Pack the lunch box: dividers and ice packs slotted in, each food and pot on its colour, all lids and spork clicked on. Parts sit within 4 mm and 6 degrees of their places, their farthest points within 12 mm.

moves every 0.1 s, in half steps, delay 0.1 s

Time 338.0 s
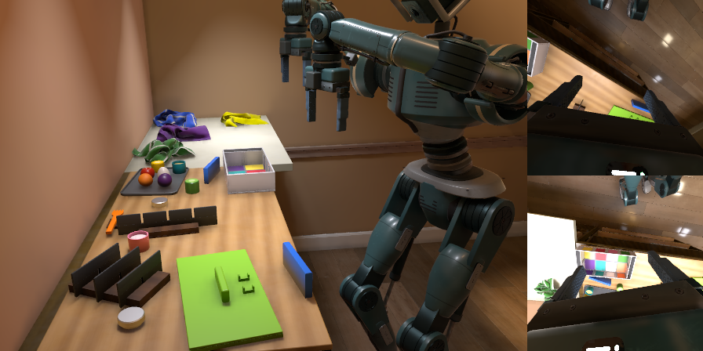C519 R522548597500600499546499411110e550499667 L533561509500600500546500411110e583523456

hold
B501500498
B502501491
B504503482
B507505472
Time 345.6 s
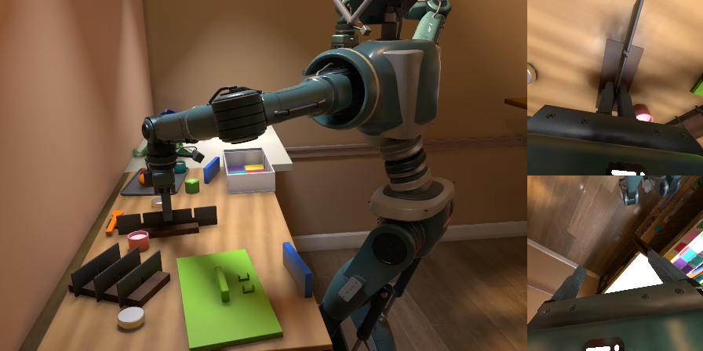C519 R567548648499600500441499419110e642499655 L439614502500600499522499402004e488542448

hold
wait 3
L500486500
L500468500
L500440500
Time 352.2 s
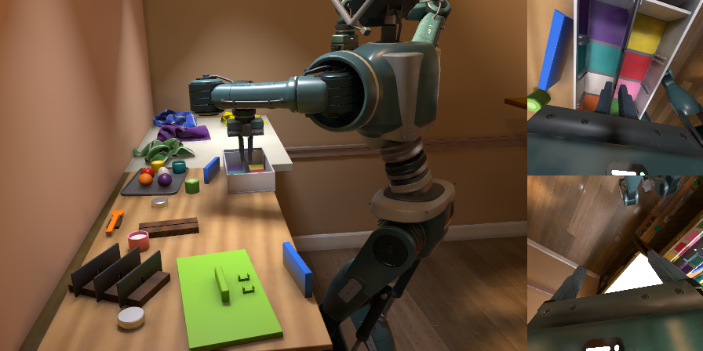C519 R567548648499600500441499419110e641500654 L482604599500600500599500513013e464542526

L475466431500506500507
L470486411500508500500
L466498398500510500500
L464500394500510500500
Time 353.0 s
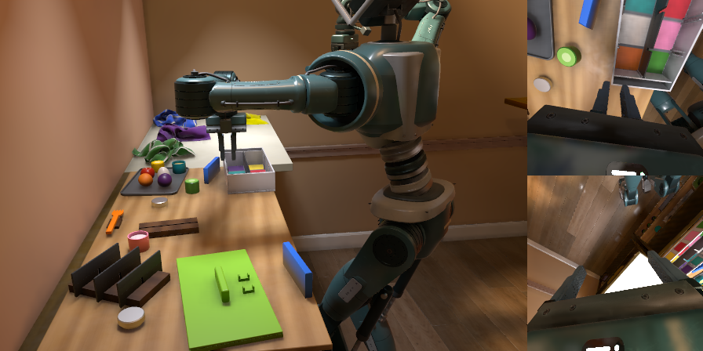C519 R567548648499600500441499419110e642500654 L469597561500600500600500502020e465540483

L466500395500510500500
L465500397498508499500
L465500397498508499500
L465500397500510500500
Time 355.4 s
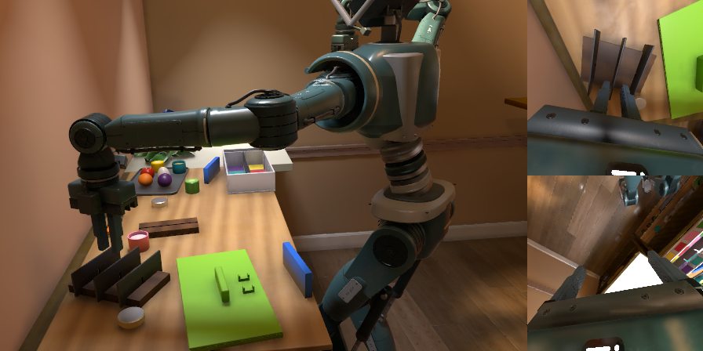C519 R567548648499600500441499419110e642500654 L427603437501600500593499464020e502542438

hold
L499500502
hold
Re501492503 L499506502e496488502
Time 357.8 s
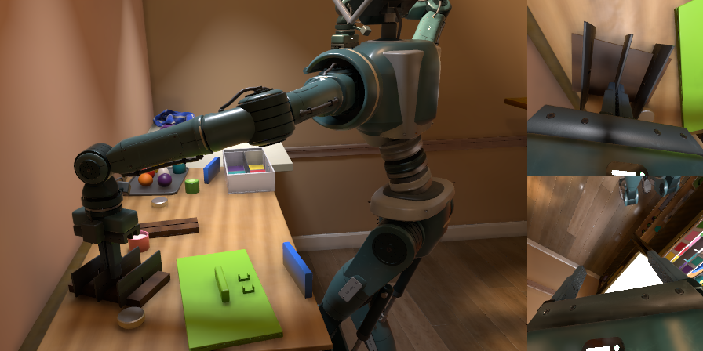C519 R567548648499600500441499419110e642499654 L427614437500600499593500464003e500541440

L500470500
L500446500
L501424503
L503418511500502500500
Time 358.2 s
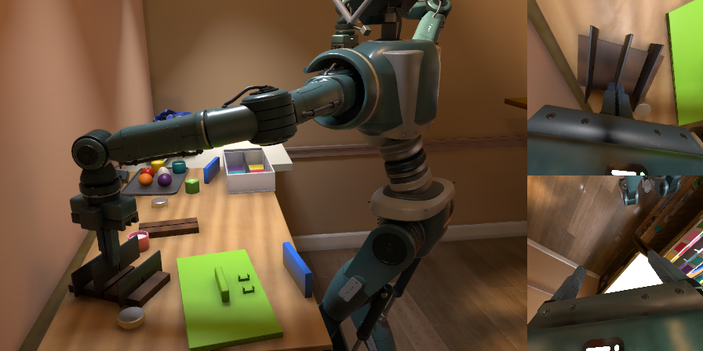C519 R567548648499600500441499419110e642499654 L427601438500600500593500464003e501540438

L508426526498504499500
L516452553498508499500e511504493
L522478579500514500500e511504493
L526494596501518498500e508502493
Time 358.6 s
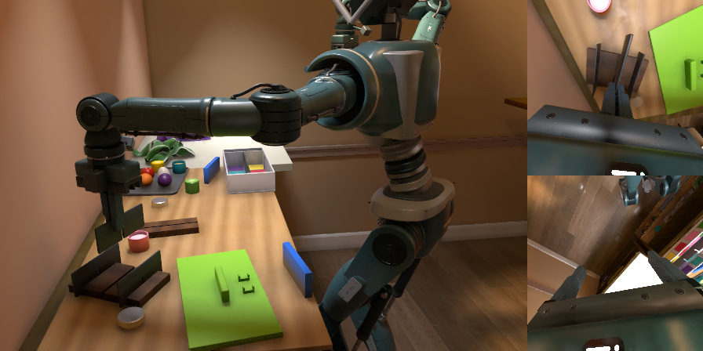C519 R567548648499600500441499419110e642499654 L430593448500600499591500458003e504540437

L529500602501518498500e500500500
L528502604501518498500e496500502
L528500604503518499500e490500506
L528500604503518499500e483500509
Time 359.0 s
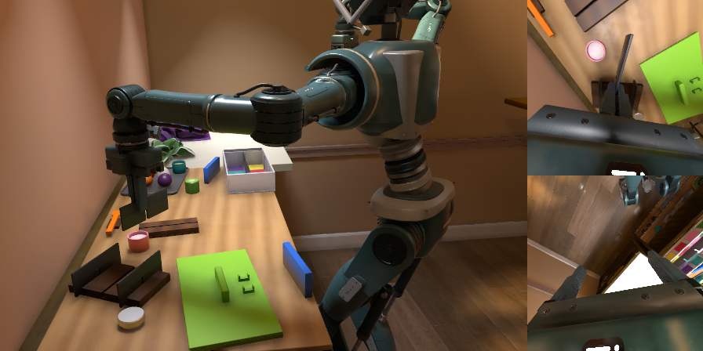C519 R567548648499600500441499419110e642499654 L436593470500600499585499447003e503540438

L529500602500518500500e476500514
L529500602500518500500e469500517
L529500602501518498500
L528500604501518498500
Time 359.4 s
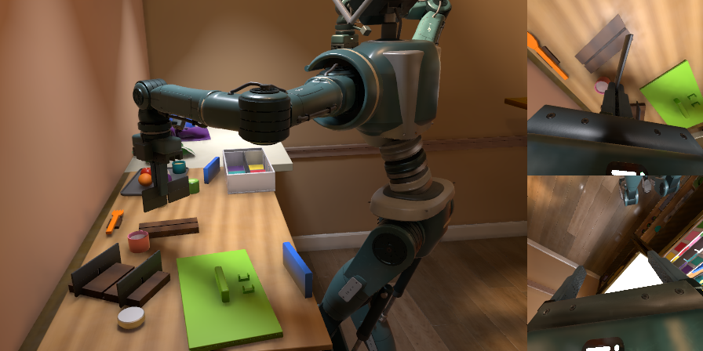C519 R567548648499600500441499419110e642499654 L443593495501600499576499434003e497540441

L528500604500518500500
L529500602502518501500
L529500602503518499500
L529500602501516498500
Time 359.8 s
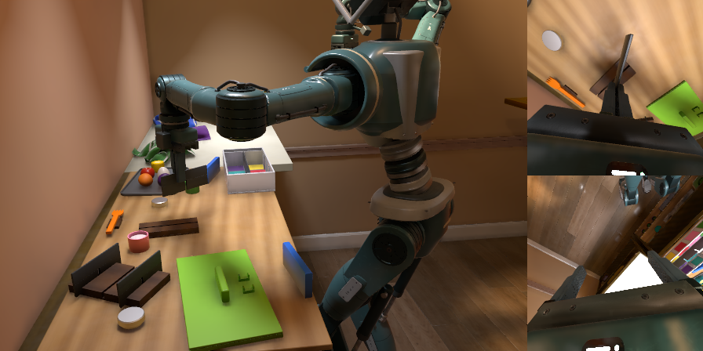C519 R567548648499600500441499419110e642499654 L448593514500600499567499426003e486540450

Re502500501 L529500602500516500500e443494559
L527500601500518500500
L526500603502518501500
L529502602500518500500
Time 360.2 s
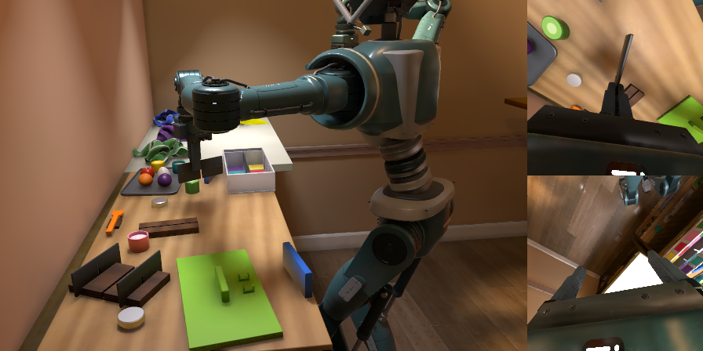C519 R567548648499600500441499419110e642499654 L455593536500600499557499418003e474540464

L529500602500518500500
L529500602501518498500
L526500603503518499500
L526500603502518501500e472494597
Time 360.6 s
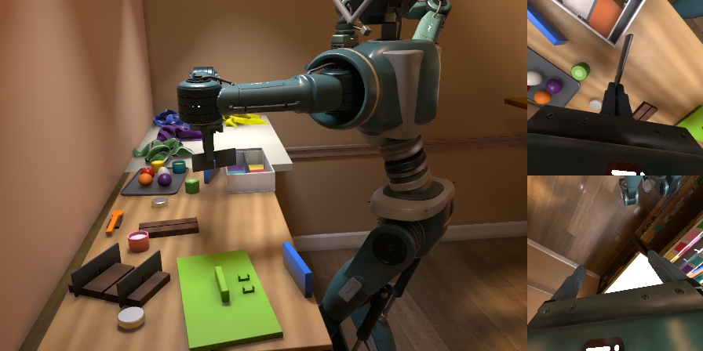C519 R567548648499600500441499419110e642499654 L461593558501600499546499411003e465540484

L527498601502518501500e478492598
L529498602500518500500e485496599
L529500602500518500500e492498606
L528500604502518501500
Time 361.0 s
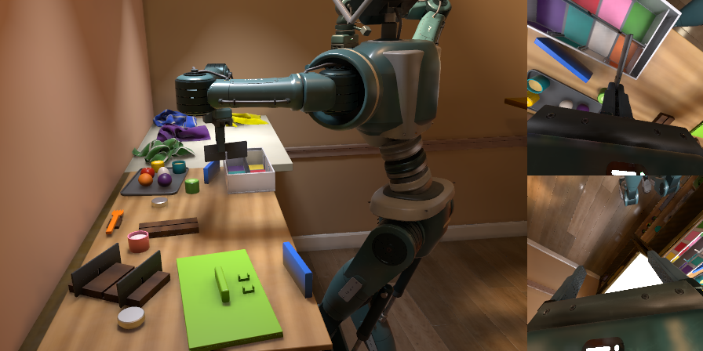C519 R567548648499600500441499419110e642499654 L468593583500600499532499405003e462539506

L527500601502518501500
L526500603502518501500
L527502601500518500500
L527508594500516500500
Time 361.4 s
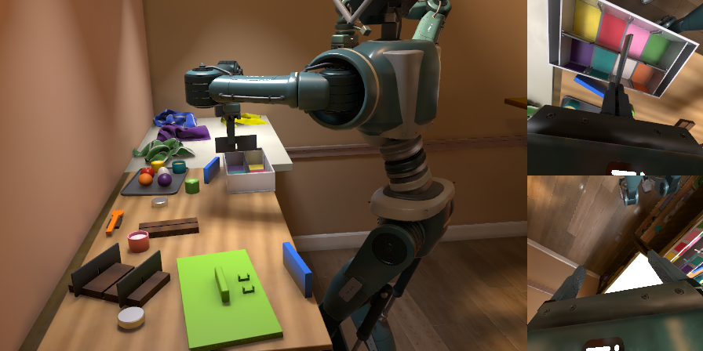C519 R567548648499600500441499419110e642499654 L473593602500600499521499402003e465539528

L523516580503514499500
L512522551503508499500
L505524524502504501500
L500516507
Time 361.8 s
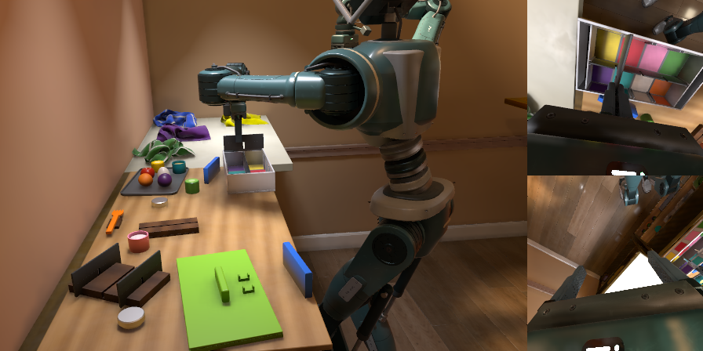C519 R567548648499600500441499419110e642499654 L476597614500600500514500401003e469541539

L500506500500500500500
hold
hold
L500508500
L502518501
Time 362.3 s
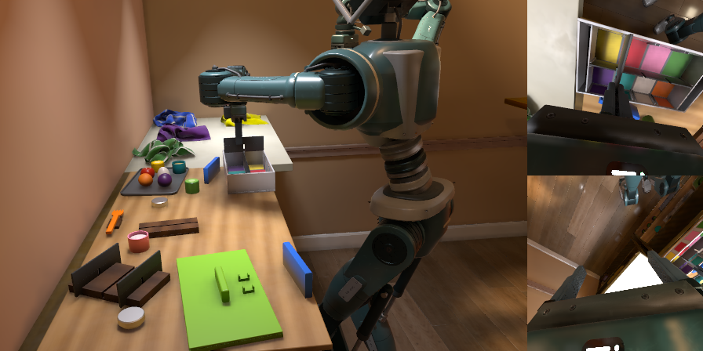C519 R567548648499600500441499419110e642499654 L476599614500600500514500401003e469542539

L503526499
L501526498
L498524499
L498524499
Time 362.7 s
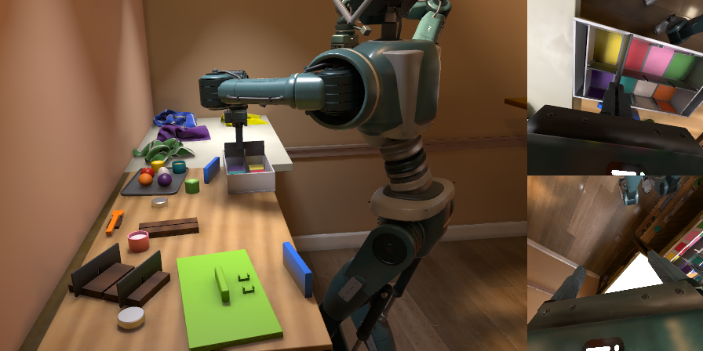C519 R567548648499600500441499419110e642499654 L477603614500600500514500401003e469544540

L500518500
hold
hold
hold
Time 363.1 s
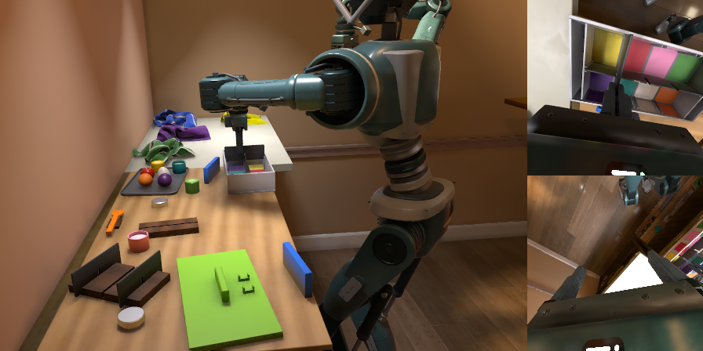C519 R567548648499600500441499419110e642499654 L477605614500600500514500401003e469545540

L497510501
L497520501
L500532500
L500540500
L497538501
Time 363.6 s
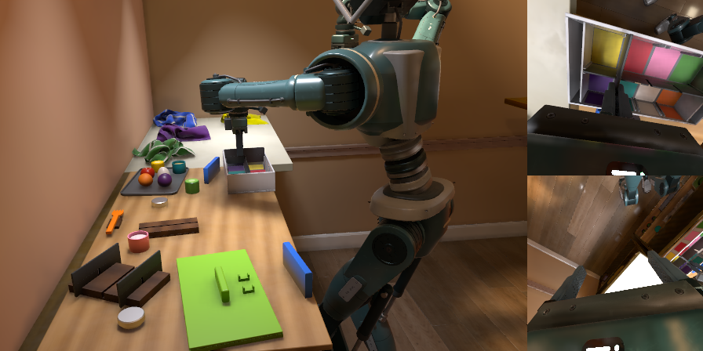C519 R567548648499600500441499419110e642499654 L477611614500600499514499401003e470548540

L497530501
L500518500
hold
hold
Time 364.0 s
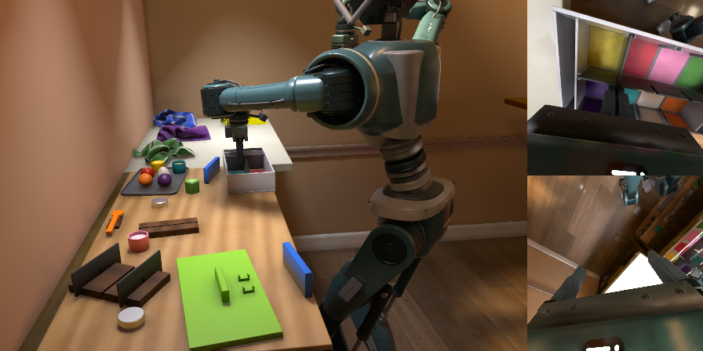C519 R567548648499600500441499419110e642499654 L477614614500600499514499401003e470550540

hold
L497504501500500500510
hold
hold
hold
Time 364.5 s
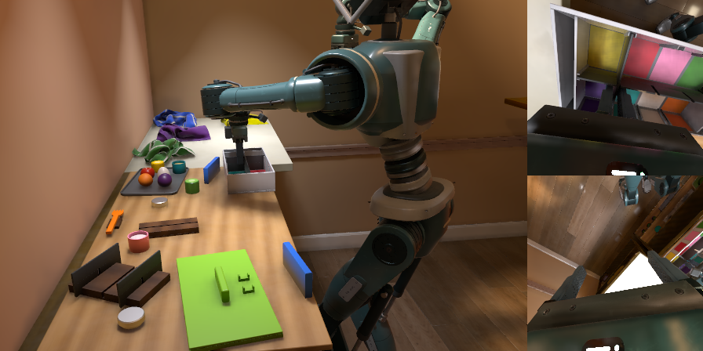C519 R567548648499600500441499419110e642499654 L476615614500600499514499401013e470550540

L501496498
L500486500
L500470500
L501446498
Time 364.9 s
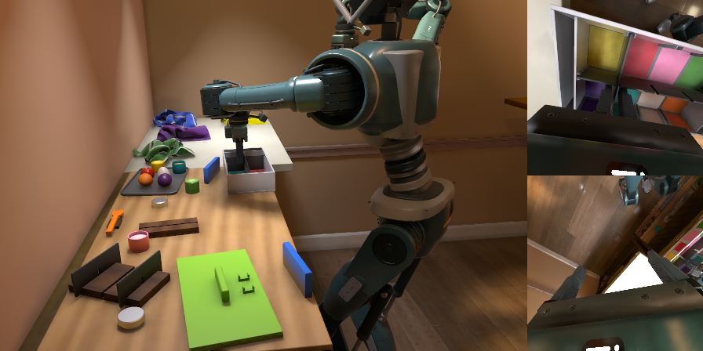C519 R567548648499600500441499419110e642499654 L476613614500600499514499401013e470549540

L498426492
L490432473500496500500
L481452448500490500507
L471474421500486500500
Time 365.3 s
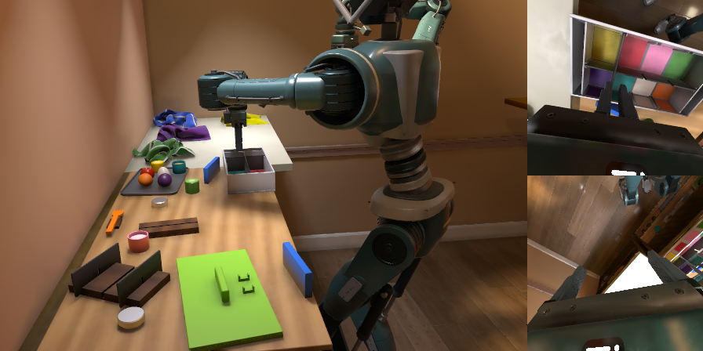C519 R567548649499600500441499419110e642499654 L475599608500600500517500401016e467542534

L465492404498482499500
L463500396498482499500
L464502394500482500500
L465500397500482500500
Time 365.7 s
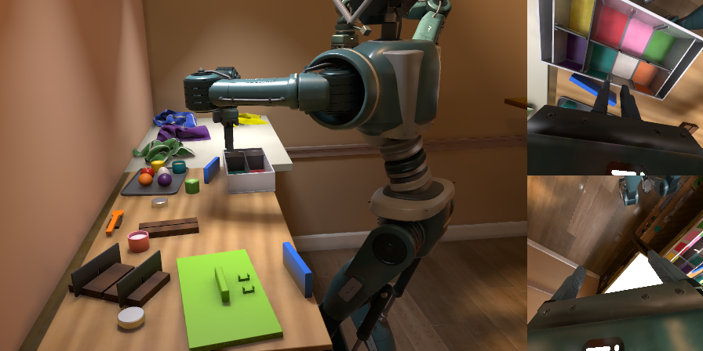C519 R567548648499600500441499419110e642499654 L468597590500600500528500404020e462542512

L465500397498480499500e500490396
L465500397498480499500e511490400
L463500396500482500500
L463500396500482500500
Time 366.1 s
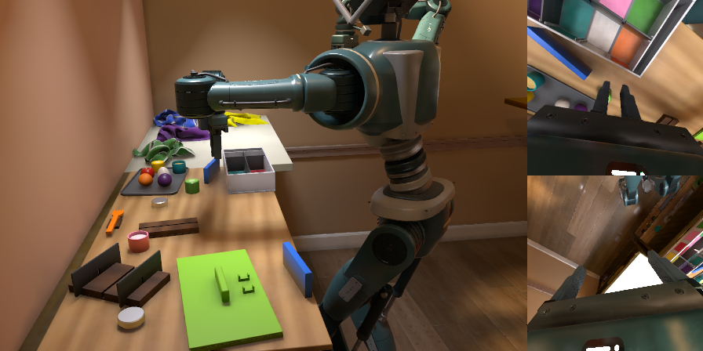C519 R567548648499600499441499419110e642499654 L459597565500600500543500410020e463541490

L463500396498482499500
L464500399498482499500
L464500399500482500500
L463500396499482502500
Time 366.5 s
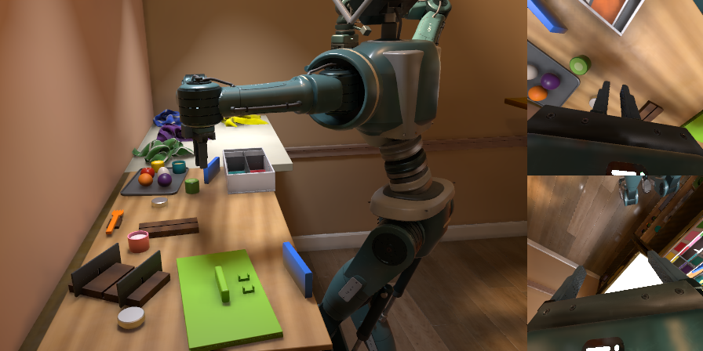C519 R567548648499600500441499419110e642499654 L451597542500600500555500416020e471541470

L463500396497482501500
L464502399498480499500
L464502399500480500500
L462500398500482500500
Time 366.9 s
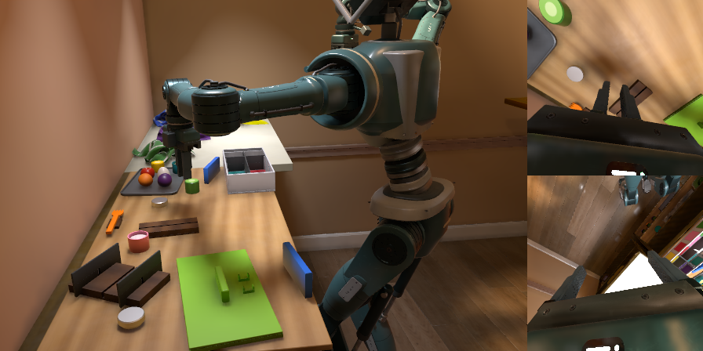C519 R567548648499600500441499419110e642499654 L444597523500600500565499424020e481541455

L463498396500482500500
L463500396500482500500
L462500398499482502500
L462500398497482501500
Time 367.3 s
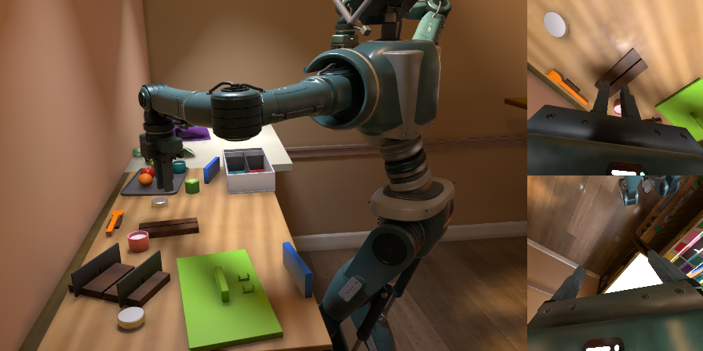C519 R567548648499600500441499419110e642499654 L436597501500600500574500433020e490540446

L463500396498480499500
L465500397500480500500
L464500399500482500500
L462500398499482502500
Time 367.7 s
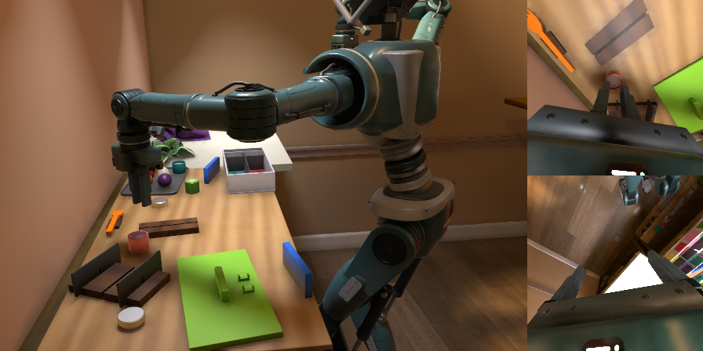C519 R567548648499600500441499419110e642499654 L428597478501600500583500444020e494540443

L463500396499482502500
L463500396500482500500
L464502399498482499500
L465512408497482501500
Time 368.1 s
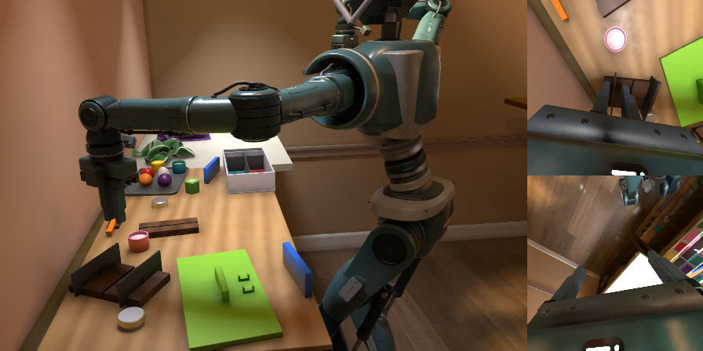C519 R567548648499600500441499419110e642499654 L420597456501600500590500456020e493540444

L470524420499486502500
L480530450500492500500
L490528481
L498518496
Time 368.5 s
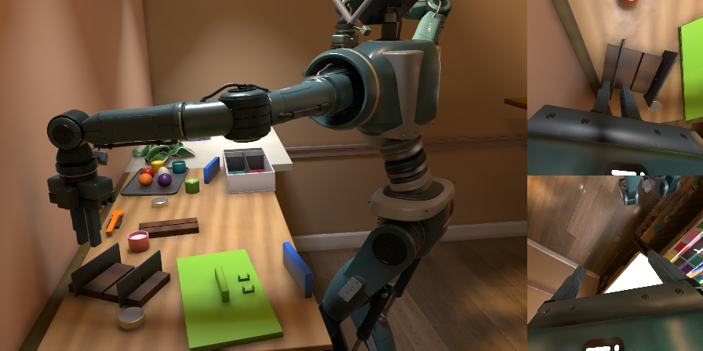C519 R567548648499600500441499419110e642499654 L415603442501600500593499464020e489541447

hold
hold
hold
L501510503499498502500
L501522503
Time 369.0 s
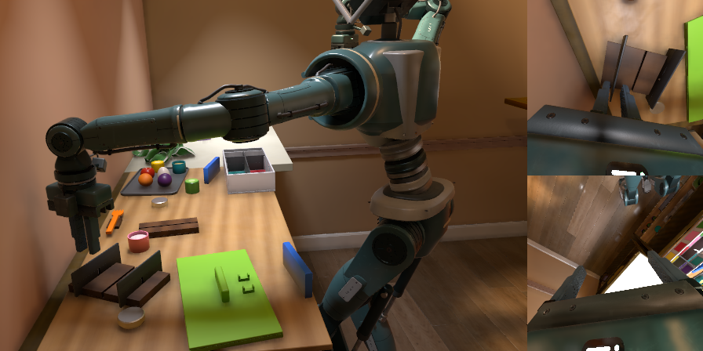C519 R567548648499600500441499419110e642499654 L415604442500600500593499464020e490541447

L500536500
L500544500
L500540500
L500528500
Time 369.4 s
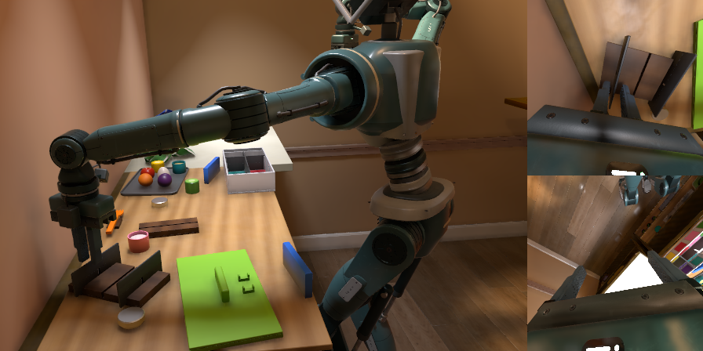C519 R567548648499600500441499419110e642499654 L415612442500600499594500465020e489542447

L500514500
hold
hold
L500500500500500500480
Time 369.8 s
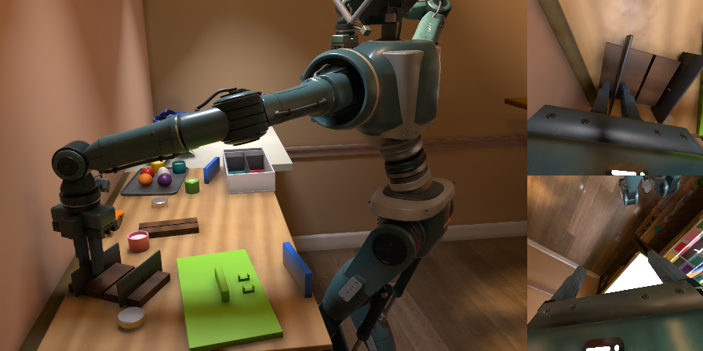C519 R567548648499600500441499419110e642499654 L415614442500600499594500465019e488542448

hold
hold
hold
hold
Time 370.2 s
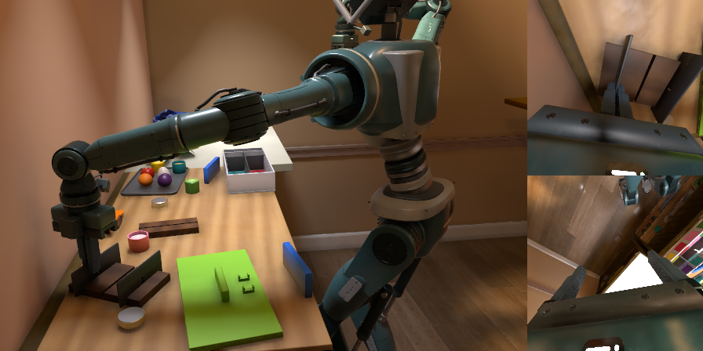C519 R567548648499600500441499419110e642499654 L415614442500600499594500465003e488542448

hold
L500486500
L500470500
L500440500
L501418503
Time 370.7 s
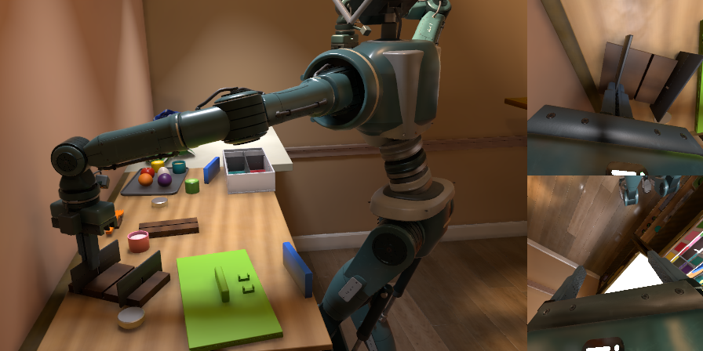C519 R567548648499600500441499419110e642499654 L415607442500600499594500465003e489541447

L506416513498502499500
L513430533498506499500
L525458561500512500500
L534482586500518500500
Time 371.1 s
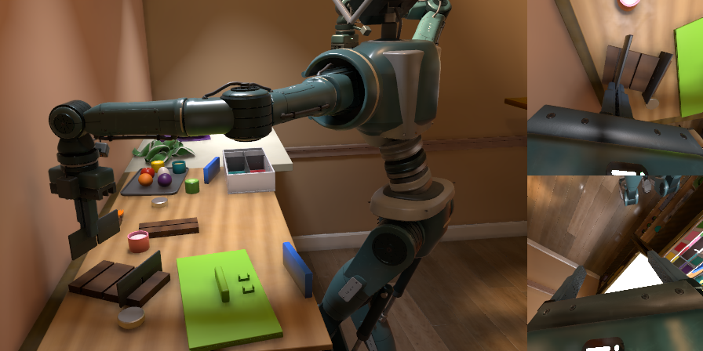C519 R567548648499600500441499419110e642499654 L417594447500600499592500462003e493539444

L540496599500520500500
L542502604501520498500
L542504604501520498500
L542502604501520498500
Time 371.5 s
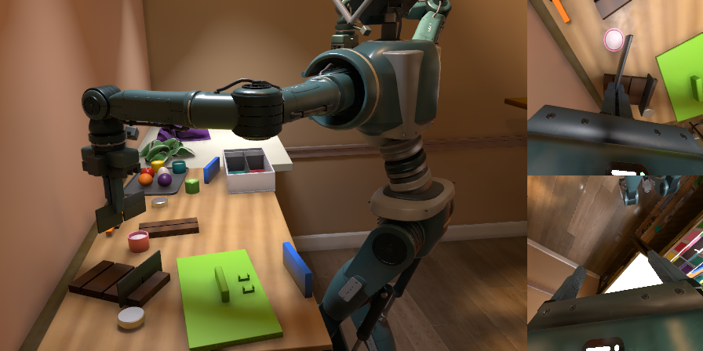C519 R567548648499600500441499419110e642499654 L427593471500600498585499447003e496539442

L542502604503520499500
L542502604503520499500
L542502604501520498500
L542500604501520498500
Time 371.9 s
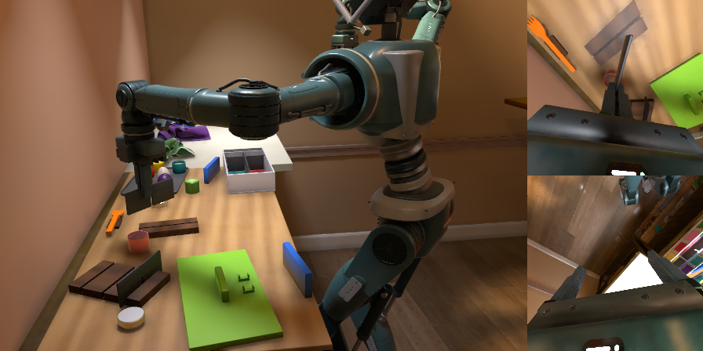C519 R567548648499600500441499419110e642499654 L435593493500600499576499435003e492539444

L542500604500520500500
L541500602500520500500
L541502602501520498500e454508540
L540502603501520498500e452504548
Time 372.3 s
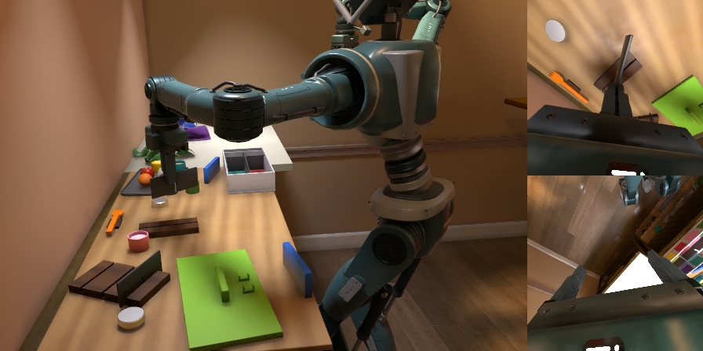C519 R567548648499600500441499419110e642499654 L444593515500600499566499425003e484542452

L540500603500520500500e449506556
L541500602500520500500e449510565
L541500602500520500500e450508571
L542500604502522501500e453506579
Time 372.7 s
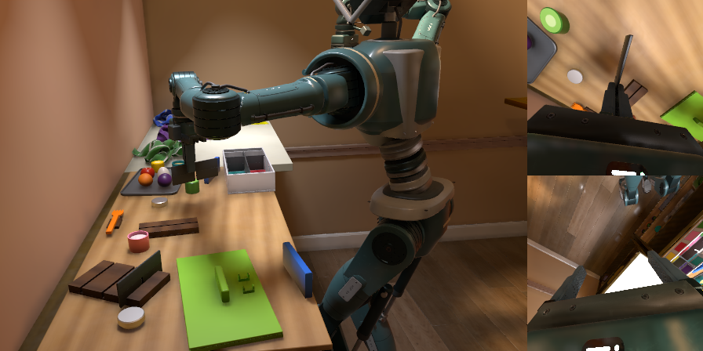C519 R567548648499600500441499419110e642499654 L453593537500600498554499416003e473543466

L542500604503520499500e457506584
L540500603501520498500e461508588
L540500603500520500500e466508596
L540502603500520500500e472504597
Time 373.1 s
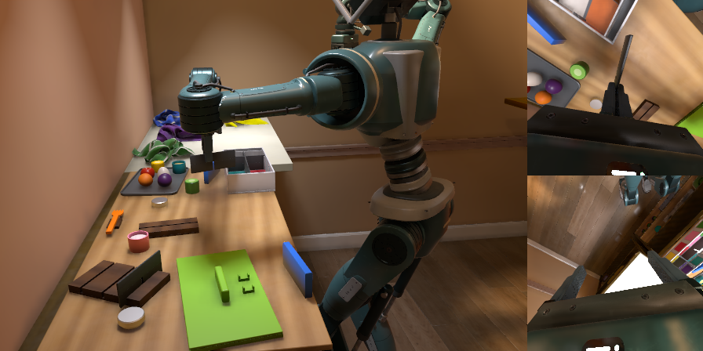C519 R567548648499600500441499419110e642499654 L461593557500600499542499409003e465545485

L541502602500520500500
L541500602500520500500
L540498603502520501500
L540500603503520499500
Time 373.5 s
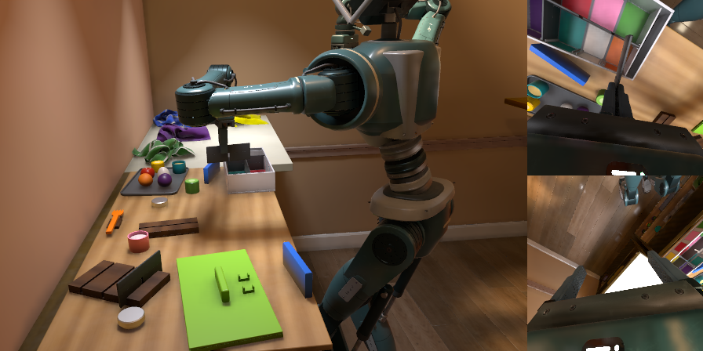C519 R567548648499600500441499419110e642499654 L470594579499600498528498404003e462545508

L538508595501518498500
L533516583500516500500
L522524554502512501500
L508524526
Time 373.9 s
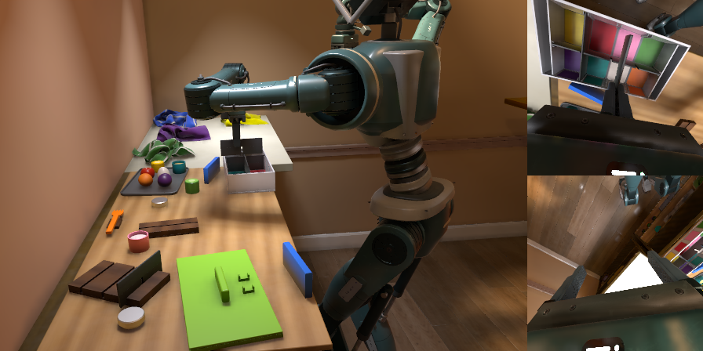C519 R567548648499600500441499419110e642499654 L477596598500600498516499401003e464546526

L501516505
hold
L500500500
hold
